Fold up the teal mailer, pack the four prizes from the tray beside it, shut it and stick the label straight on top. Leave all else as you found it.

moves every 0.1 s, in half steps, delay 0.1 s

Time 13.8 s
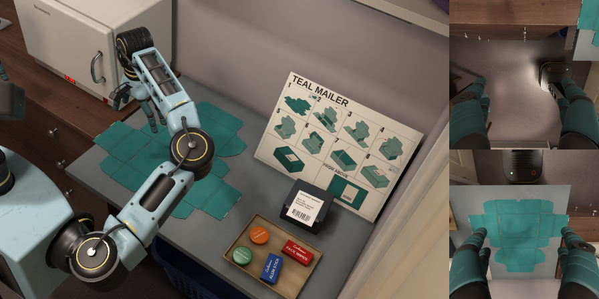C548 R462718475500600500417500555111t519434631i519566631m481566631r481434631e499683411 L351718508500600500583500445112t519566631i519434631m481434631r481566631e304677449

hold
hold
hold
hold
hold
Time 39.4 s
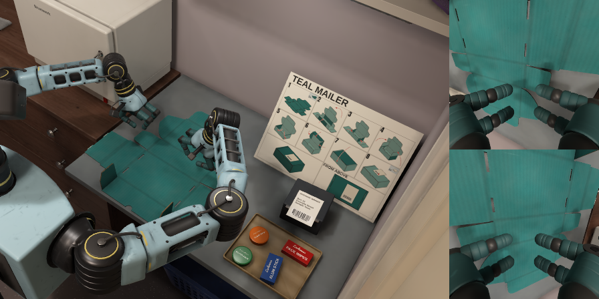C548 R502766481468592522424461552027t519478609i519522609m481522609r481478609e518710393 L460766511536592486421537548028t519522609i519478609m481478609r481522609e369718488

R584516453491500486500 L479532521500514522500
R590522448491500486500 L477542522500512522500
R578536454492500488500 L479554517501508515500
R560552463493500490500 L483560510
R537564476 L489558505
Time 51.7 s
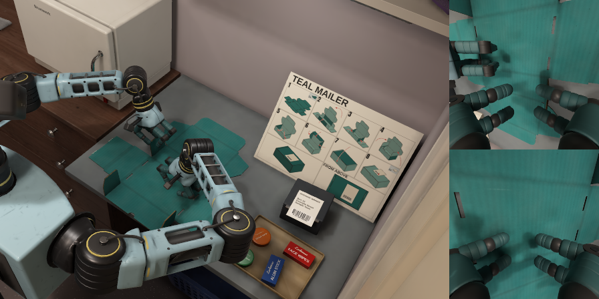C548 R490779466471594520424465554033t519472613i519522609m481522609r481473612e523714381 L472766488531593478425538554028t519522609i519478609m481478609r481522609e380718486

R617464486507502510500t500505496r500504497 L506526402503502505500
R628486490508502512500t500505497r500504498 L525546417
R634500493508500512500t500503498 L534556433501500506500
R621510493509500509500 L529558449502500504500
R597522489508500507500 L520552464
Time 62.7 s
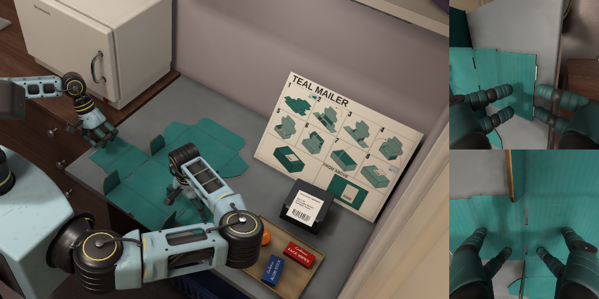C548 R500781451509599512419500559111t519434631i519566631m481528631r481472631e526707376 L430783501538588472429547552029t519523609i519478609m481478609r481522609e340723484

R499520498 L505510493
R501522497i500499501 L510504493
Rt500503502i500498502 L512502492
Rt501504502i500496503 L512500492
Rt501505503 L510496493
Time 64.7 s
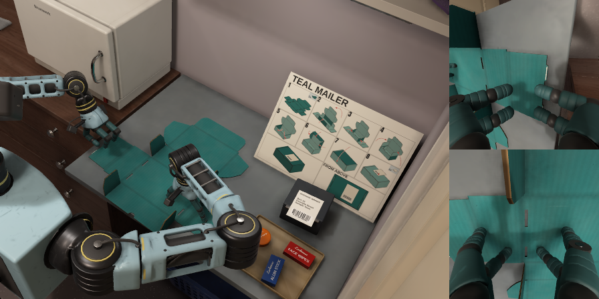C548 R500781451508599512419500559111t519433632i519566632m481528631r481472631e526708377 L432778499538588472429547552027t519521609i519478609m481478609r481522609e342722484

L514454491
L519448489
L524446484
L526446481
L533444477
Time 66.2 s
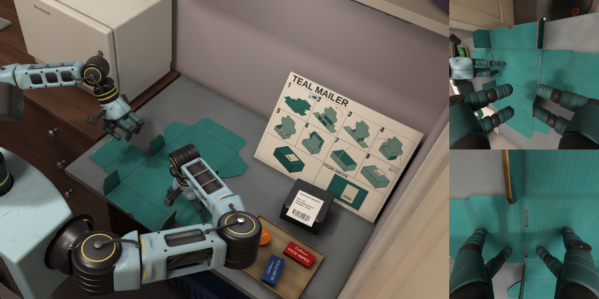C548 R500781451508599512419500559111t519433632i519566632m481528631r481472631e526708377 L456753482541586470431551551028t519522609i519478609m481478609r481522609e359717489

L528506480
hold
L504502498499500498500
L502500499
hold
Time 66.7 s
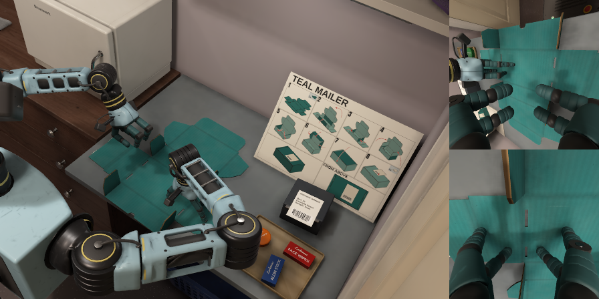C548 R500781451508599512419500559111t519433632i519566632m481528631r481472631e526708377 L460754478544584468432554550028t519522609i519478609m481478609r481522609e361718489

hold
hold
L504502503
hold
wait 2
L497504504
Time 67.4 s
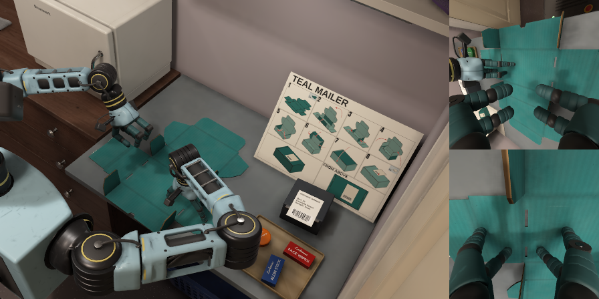C548 R500781451508599512419500559111t519433632i519566632m481528631r481472631e526708377 L461754478544584468432555550028t519522609i519478609m481478609r481522609e361718489

L471518523502500504500
L439532545505500506500
L415544563506498508500
L404550568507498510500
L404554568504500509500
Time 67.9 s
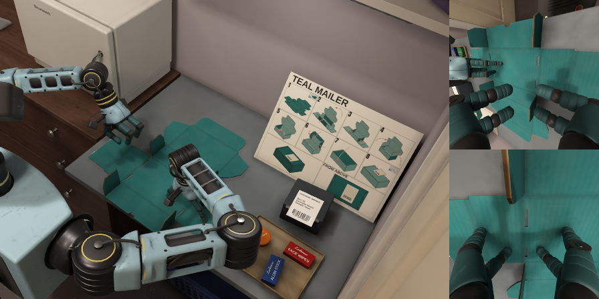C548 R500781451508599512419500559111t519433632i519566632m481528631r481472631e526708377 L449760487542586471430551550028t519522609i519478609m481478609r481522609e352719488

L406560567504500509500
L411570565
L419578559
L442580541
L467574524
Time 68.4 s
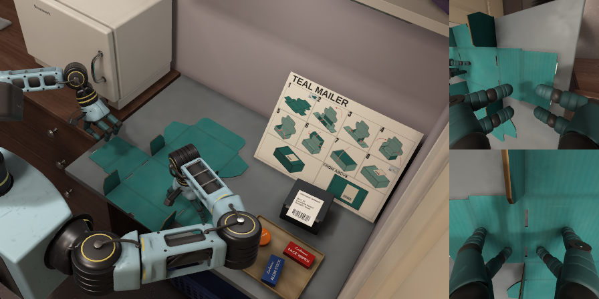C548 R500781451509599512419500559111t519433632i519566632m481528631r481472631e526708377 L432774500539588472429548551028t519522609i519478609m481478609r481522609e341720485

L486562509
L497548504503500501500
L500536500
L502526499
L505518497
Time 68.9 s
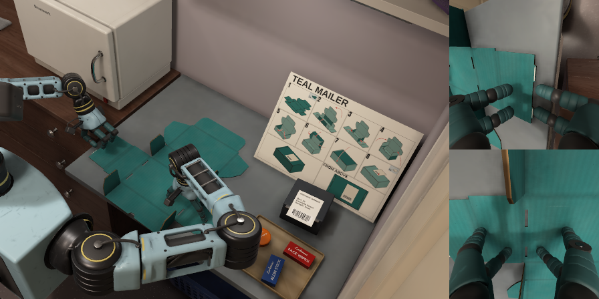C548 R500781451508599512419500559111t519433632i519566632m481528631r481472631e526708377 L430784501538588473429547552028t519522609i519478609m481478609r481522609e341723484

L510510493
R501524497 L512504492
L514502491
L510498493496500497500t500501501r500501501
L507492497494500492500
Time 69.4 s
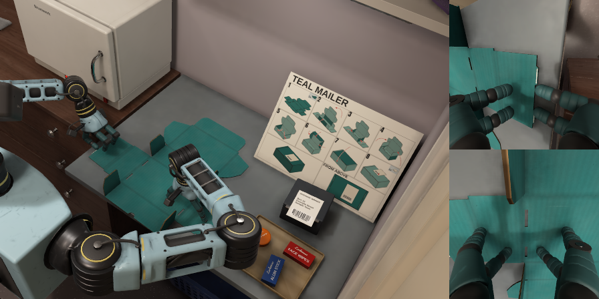C548 R500781451508599512419500559111t519433632i519566632m481528631r481472631e526708377 L431784500538588473429547552028t519522608i519478609m481478609r481521609e342724484

L505484497489500485500t500501501
L504476498485500478500
L504472498482500476500
L504470498482500476500
L505468497485500478500t500499500
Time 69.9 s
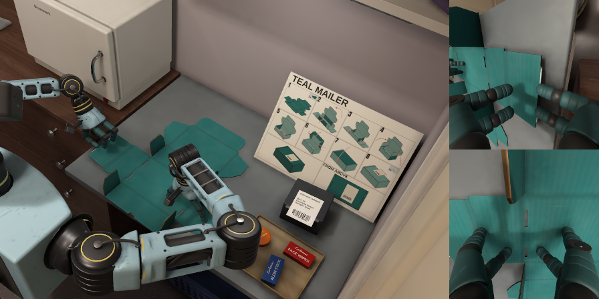C548 R500781451508599512419500559111t519433632i519566632m481528631r481472631e526708377 L432780500550579464436561546029t519523610i519478609m481478609r481523610e339725483

L507466497490500483500
L512460492492500488500
L515454490494500492500r500499499
L519450489496500497500t500498499
L522448485501500502500r500499499
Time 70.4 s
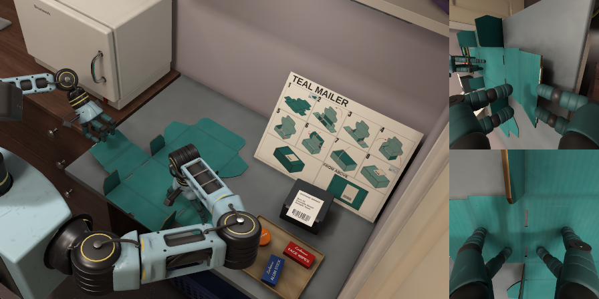C548 R500781451508599512419500559111t519433632i519566632m481528631r481472631e526708377 L433771498556572460441569542028t519522609i519478609m481478609r481523609e337723482

L527448483503500507500
L533448477508500512500r500499500
L540448472510500515500
L547450469513500518500
L553452463514500520500
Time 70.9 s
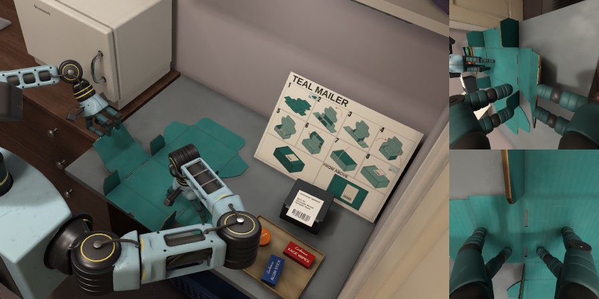C548 R500781451508599512419500559111t519433632i519566632m481528631r481472631e526708377 L439761494550579464436562546028t519522609i519478609m481478609r481521608e342720485

L559458461514500520500
L562466457512500516500r500500501
L563472456509500514500t499500501
L565480455505500506500r500501501
L565488455501500502500
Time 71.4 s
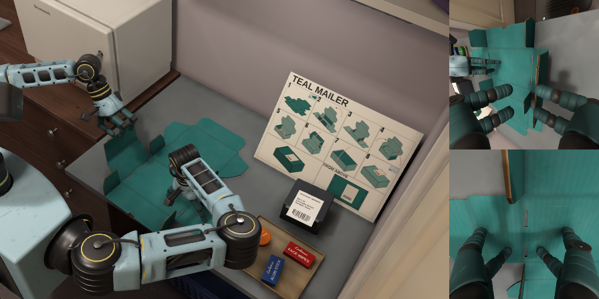C548 R500781451508599512419500559111t519433632i519566632m481528631r481472631e526708377 L451753486541586470430551550027t518521609i519478609m481478609r481521609e354717489

L563500456497500495500t500501501
L558506459494500492500r500501501e536506501
L542508471
hold
Lt501500500r500500499
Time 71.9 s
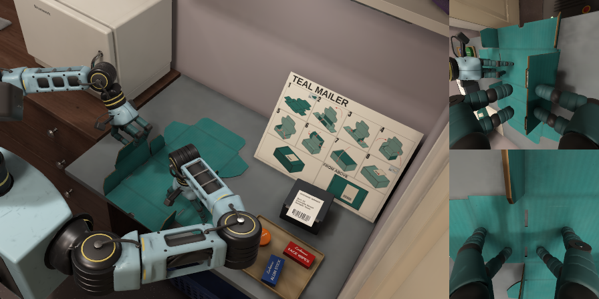C548 R500781451508599512419500559111t519433632i519566632m481528631r481472631e526708377 L461754479544584468432554549028t518522610i519478609m481478609r481522610e361717489

hold
hold
L514470493505500506500t500505501i500496501m500496501r500504501
L531444490511500513500t499519512i500483514m500483514r500517514
L541438498518500523500t499526521i500483519m500483519r500517519
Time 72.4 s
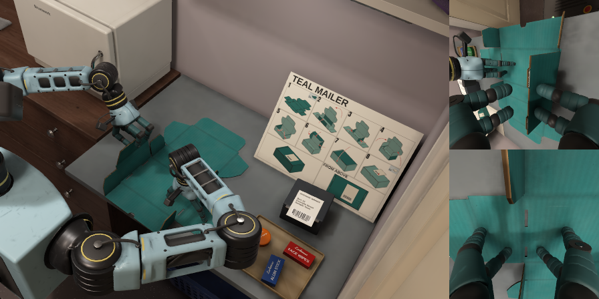C548 R500781451508599512419500559111t519433632i519566632m481528631r481472631e526708377 L462750478542586470431552550040t519529614i519473613m481473613r481527613e364715489

L543458515522500532500t500515516r500515517
L537498544526500536500i500492508m500491508r500510511
L532532571528500540500t501497501m500495504r500508507
L527558589531500541500
L524572597530500539500r500501502
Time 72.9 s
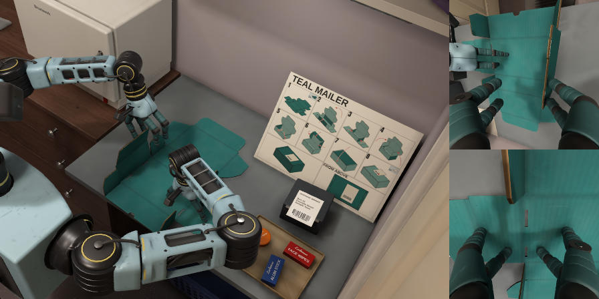C548 R500781451508599512419500559111t519433632i519566632m481528631r481472631e526708377 L469750487519597485422524557070t519544630i519458629m481457629r481547632e384707487

L521580590528498535500r500497498
L516586579524498531500r500496497
L510588553517500521500
L505588529
L501576511506500504500
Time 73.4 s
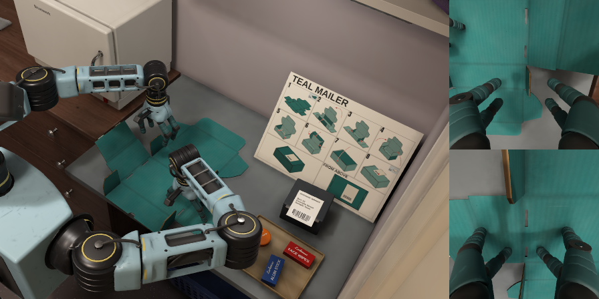C548 R500781451509599512419500559111t519433632i519567632m481528631r481472631e526708377 L472766502500600498419501559070t519543630i519457629m481457629r481543630e399708479

L500560504
L501538502
hold
hold
L500504500
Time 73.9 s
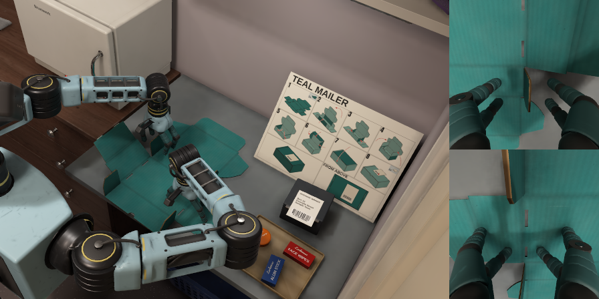C548 R500781451509599512419500559111t519433632i519567632m481528631r481472631e526708377 L472774502500600500419500559070t519543630i519457629m481457629r481543630e400712478

hold
hold
Lt500484502i500509502m500510502r500489502
Lm500506503r500494503
Lt500488501i500509502m500515499r500485499
Li500510501m500515498r500485498
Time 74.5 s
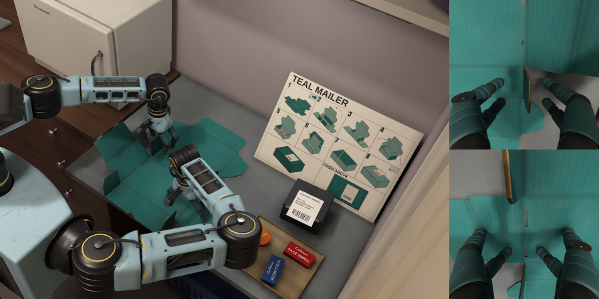C548 R500781451509599512419500559111t519433632i519567632m481528631r481472631e526708377 L472774502500600500419500559049t519529631i519464631m481463631r481537632e400712478

Lm500515498r500485498
Lm500514497r500485497
Lm500513497r500487497
Lm500512497r500487497
Lm500511498r500489497
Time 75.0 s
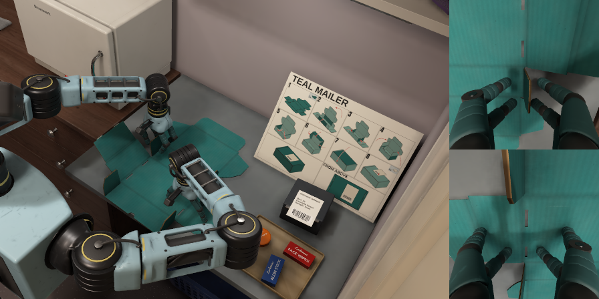C548 R500781451509599512419500559111t519433632i519567632m481528631r481472631e526708377 L472774502500600500419500559039t519527631i519473631m481484628r481515628e400712478

Lm500510498r500489497
Lm500510497r500489496
Lm500511496r500489496
Lm500511495r500489495
Lr500489494
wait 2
L500500500
L499498498
L498494496
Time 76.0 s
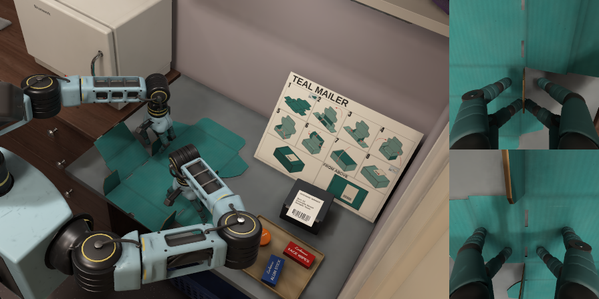C548 R500781451509599512419500559111t519433632i519567632m481528631r481472631e526708377 L472774502500600500419500559038t519527631i519473631m481492627r481507626e400712478

L497490493
L494488492
L492486488
L491486486
L490484485
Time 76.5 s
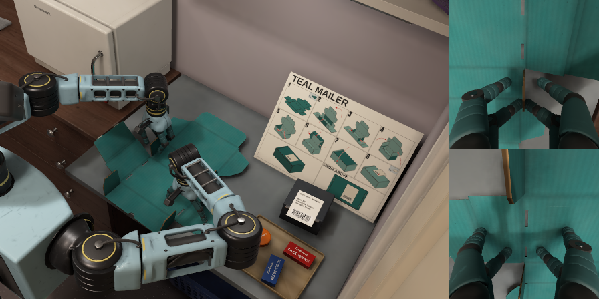C548 R500781451508599512419500559111t519433632i519567632m481528631r481472631e526708377 L471772501500600500419500558038t519527631i519473631m481492627r481507627e397711480

L488484484
L487484482
L485484478
L483484475
L482486471
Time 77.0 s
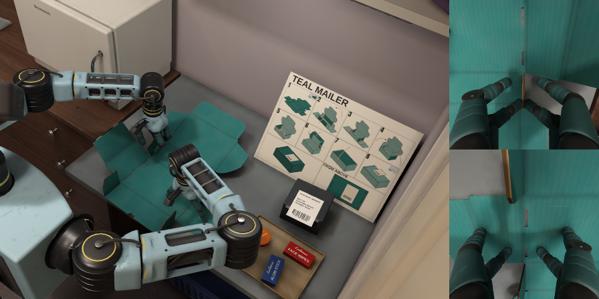C548 R500781451508599512419500558111t519433632i519567632m481528631r481472631e526708377 L468770497500600500419500558038t519527631i519473631m481492627r481507626e393710483

L480488467
L476492465
L475496461
L472502460
L472508460
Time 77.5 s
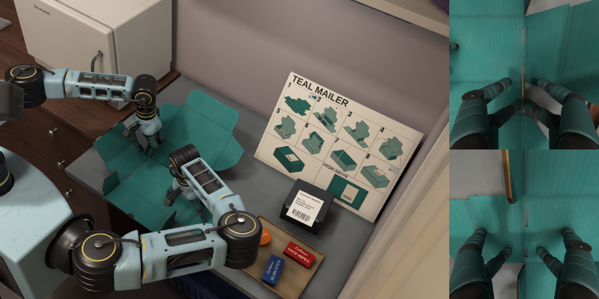C548 R500781451508599512418500558111t519433632i519567632m481528631r481472631e526708377 L464768491500600501419500558038t519527631i519473631m481492627r481507626e387710485

L472514460
L476520463
L476524465
L479528470
L484526476
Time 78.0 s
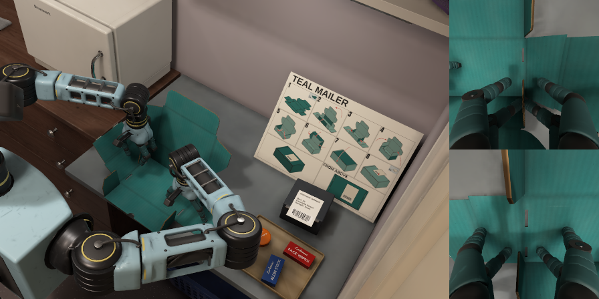C548 R500781451508599512419500558111t518433632i519567632m481528631r481472631e526708377 L458770483500600501419500558038t519527631i519473631m481492627r481506626e382712487

hold
hold
hold
hold
Ri500502498m500493500r500507500
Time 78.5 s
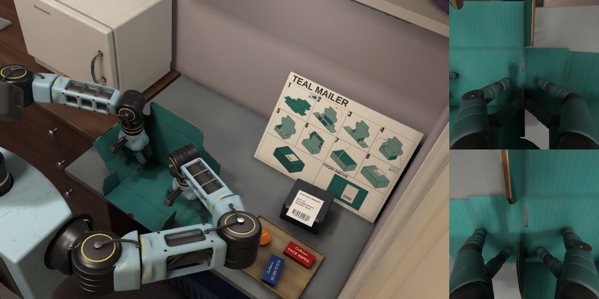C548 R500781451508599512419500558111t518433632i519567632m481528631r481472631e526708377 L457773481500600500419500559038t519527631i519473631m481492627r481506626e381713487

Ri500505496m500489499r500511499
Rm500485496r500515496
Ri500503497m500486496r500515496 L502504499
Ri500500499m500486495r500514495
Ri500497502m500487495r500513495
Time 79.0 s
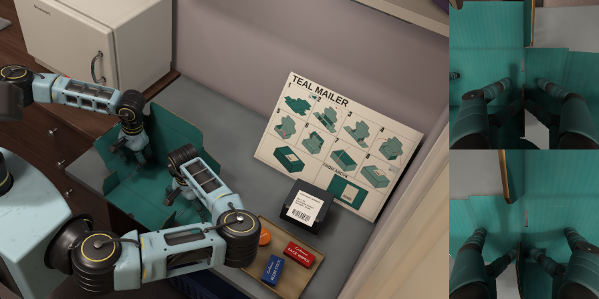C548 R500781451510599511419502558111t518433632i519569628m481512628r481488628e525708378 L457773481500600500419500559038t519527631i519473631m481492627r481506626e381713487

Ri500495504m500488495r500512495
Rm500488494r500512494
hold
Ri500496502
Ri500494502
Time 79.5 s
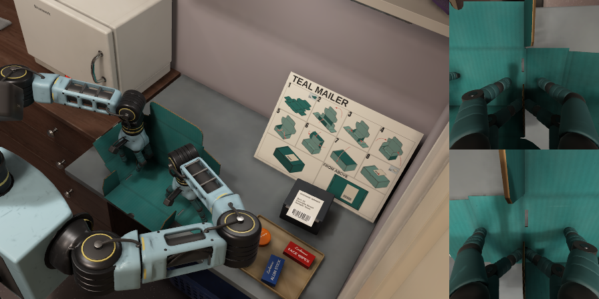C548 R500781451509599511419501558111t518433632i519569630m481507627r481493627e526708377 L457773481500600500419500559038t519527631i519473631m481492627r481506626e381713487

Ri500491503
Ri500488504
Ri500486505
Lt500516498i500484498m500486503r500514504
Lm500458501r500544502
L497500495m500452499r500550500
L479482470m500474499r500527499
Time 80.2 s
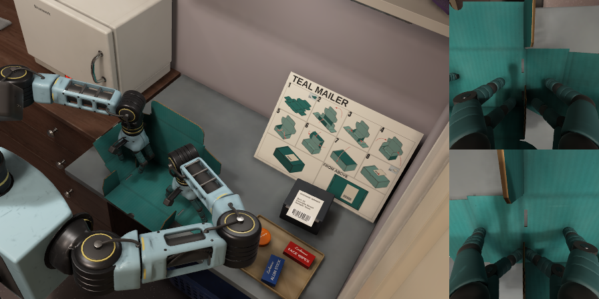C548 R499781451509599512419501558111t519432631i519568630m481507626r481493627e526708377 L456773481500600500419500559067t519542630i519459630m481461630r481539630e381713487

L461470441m500495499r500505499
L441480413m500505501
L434502403r500496501
L439524414
L455534433
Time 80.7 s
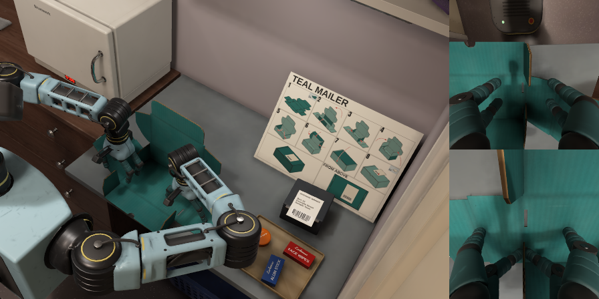C548 R499781451509599512419500558111t519432631i519568630m481507626r481493627e526708377 L446771466501600501419500559070t519543629i519457629m481457629r481544629e373713489

L474528459r500499500
hold
L497506493
hold
hold
Lt500498501i500501501m500501501r500499501
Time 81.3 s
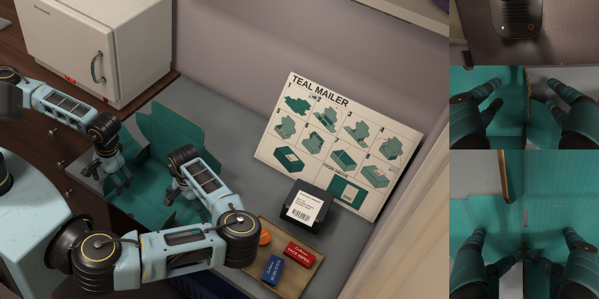C548 R499781451509599512419500558111t519432631i519568630m481507626r481493627e526708377 L442774461500600500419500558070t519543629i519457629m481457629r481543629e371715489

Lt500483502i500510502m500510502r500490502
Lt500486503i500507502
Lt500485502i500515499m500511501r500489501
Lt500485500i500515498m500511500r500489500
Lt500483499i500515498m500510500r500490500
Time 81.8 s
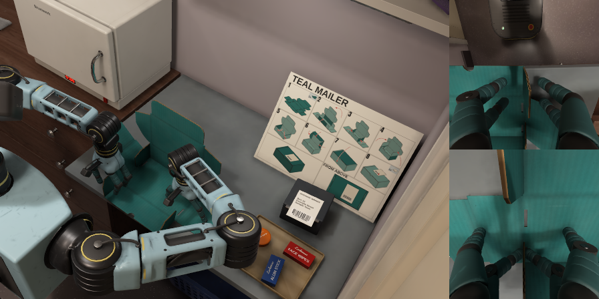C548 R499781451509599512419500558111t519432631i519568630m481507626r481493627e526708377 L442774461500600500419500559036t519523632i519471630m481469631r481531631e371715489

Lt500483498i500514497
Lt500488498i500513497
Lt500492498i500512497
Lt500497499i500511497
Li500510497
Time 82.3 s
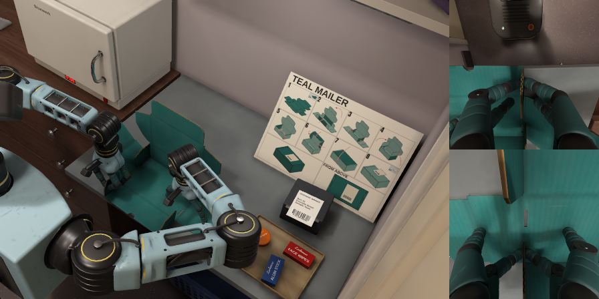C548 R499781451509599512419500558111t519432631i519568630m481507626r481493627e526708377 L442774461500600500419500559001t519506630i519489627m481476631r481524631e371715489

Li500510497
Lt499497499i500511496
Lt499495498i500511495
Lt499493497i500511495
Lt499490496
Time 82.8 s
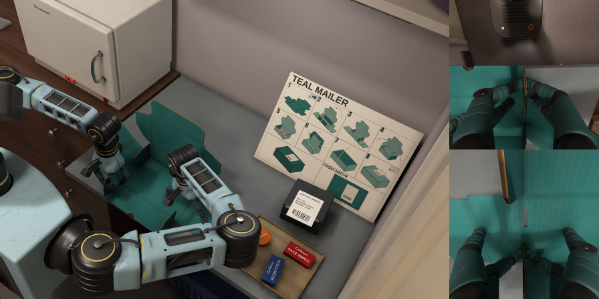C548 R499781451509599512419500558111t519432631i519568630m481507626r481493627e526708377 L442774461500600500419500559000t518508631i519494626m481476631r481524631e371715489

Lt500488495
hold
L504498500
L505496502
L507492505
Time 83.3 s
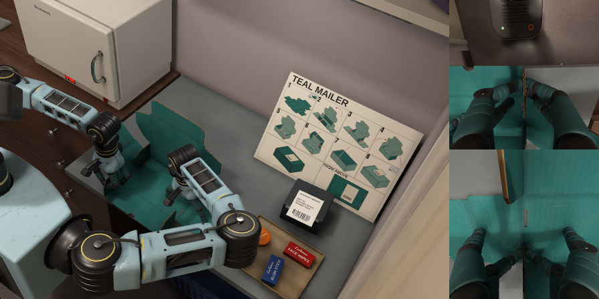C548 R499781451509599512419500558111t519432631i519568630m481507626r481493627e526708377 L442774461500600500419500559000t518507631i519493627m481476631r481524631e372715489

L509488509
L510486511
L512486512
L513484514
L514484515
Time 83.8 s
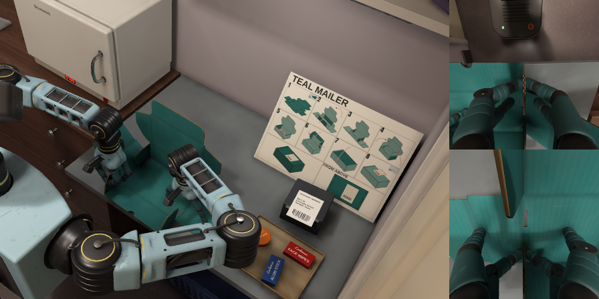C548 R500781451509599512419500558111t519432631i519568630m481507626r481493627e526708377 L443772463500600500419500559000t519506631i519493627m481476631r481524631e372714489

L516484519
L519484522
L521482525
L522484527
L525486530
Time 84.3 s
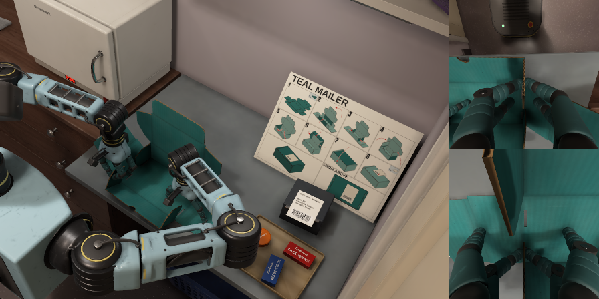C548 R500781451509599512419500559111t519432631i519567630m481507626r481493627e526708377 L446769467500600500419500559000t519506631i519492627m481476631r481524631e374712489

L527490534
L529494537
L530500539
L531506541
R502518495498498501500 L531512541
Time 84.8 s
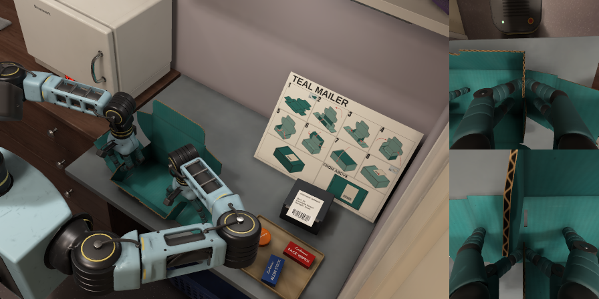C548 R500781451509599512419500559111t519432631i519567630m481507626r481493627e526708377 L452768474499600500419500559000t519506631i519492627m481476631r481524631e377712488

R502510495495498504500 L530518539
R503502496488498508500 L528522535
R503496496484500512500t500505502i500498501 L524524531
R502492499479500517500t500503501 L518522523
R500492500477500518500t500500499i500502499 L509516514
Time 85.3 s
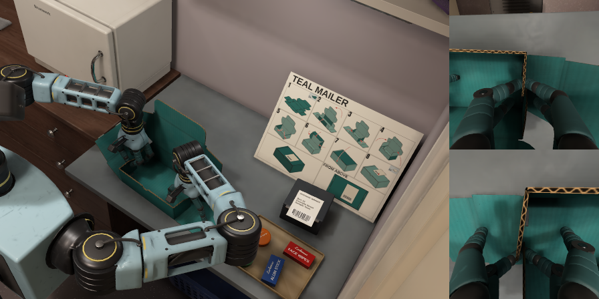C548 R500780451503600503419500559111t519436633i519565632m481507626r481493627e525708379 L457772481499600499419500559000t518506630i519492627m481476631r481524631e381713487

R498492501481498516500t500501500 Lt500499499
R497496499487498511500
Rt500501500 Lt500498498
R497500499496500502500 Lt500494497
Lt500491496
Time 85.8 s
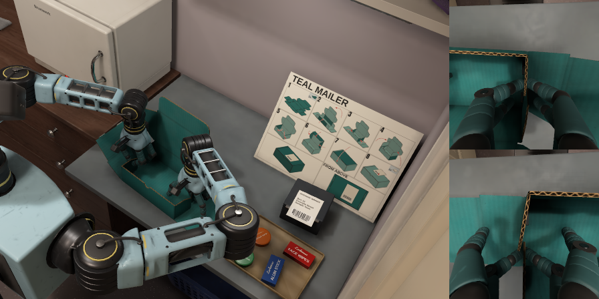C548 R500779451496600495419500558111t519437632i519566631m481507626r481493627e524708382 L458773482500600500419500559000t519509630i519494626m481476631r481524631e381713487

Lt500488496
Rt500500499i500497500
Rt500506500i500496501
Rt500521503i500484504
Rt500528503i500484504
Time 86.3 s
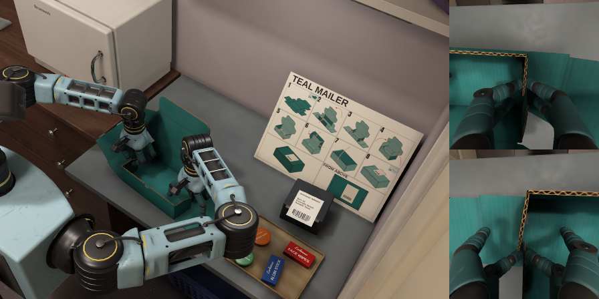C548 R500779451496600494419500559099t519446633i519561632m481507626r481493627e524708382 L458773482500600500419500559000t519506631i519493627m481476631r481524631e381713487

Rt500528501i500484503
Rt500528497i500484502
Rt500525495i500484501
Rt500522495i500484500
Rt500515496i500484499
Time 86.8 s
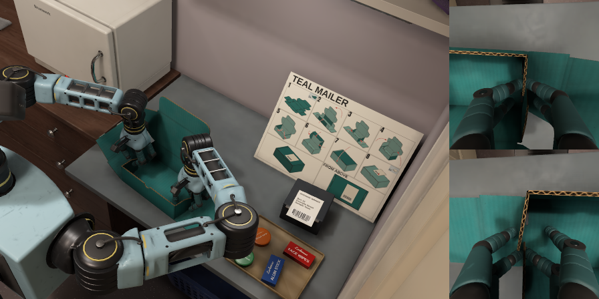C548 R500779451496600494419500559030t519489631i519536636m481507626r481493627e524708382 L458773482500600500419500559000t519506631i519493627m481476631r481524631e381713487

Ri500484498
Ri500484497
hold
hold
hold
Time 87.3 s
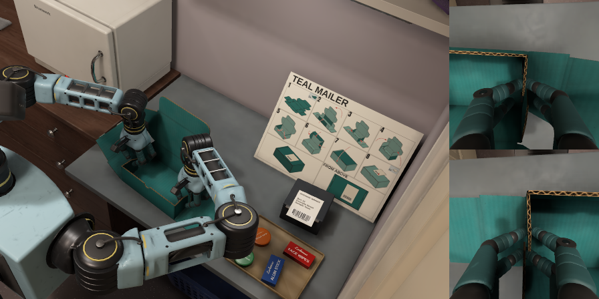C548 R500779451496600494419500559003t519497629i519516633m481507626r481493627e524708382 L458773482500600500419500559000t519506631i519493627m481476631r481524631e381713487

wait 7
Rt500507496i500486494
hold
Rt499509494i500486494
Rt499514491i500486494 Lt500498499
Rt499517489 Lt500497498
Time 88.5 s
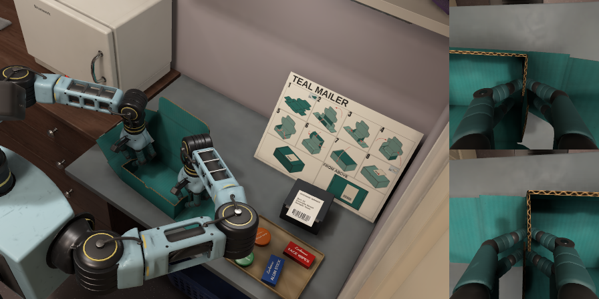C548 R500779451496600494419500559000t518499627i519513631m481507626r481493627e524708382 L458773482500600500419500559000t519507631i519493627m481476631r481524631e381713487

Rt500519487 Lt500496497
Lt500493496
R497500499 Lt500490496
Lt500488495
hold
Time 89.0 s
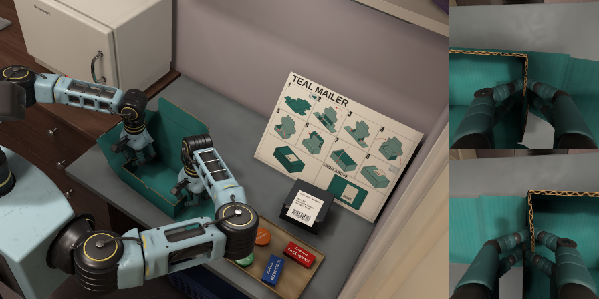C548 R500779451496600494419500559000t518503626i519516632m481507626r481493627e524708382 L458773482500600500419500559000t519507630i519493626m481476631r481524631e381713487

hold
hold
Lt500513503i500491503m500490496r500510496
Lt500537501i500463504m500495481r500505481
Lm500497482r500503482
Lt500522498i500475501m500498492r500502492
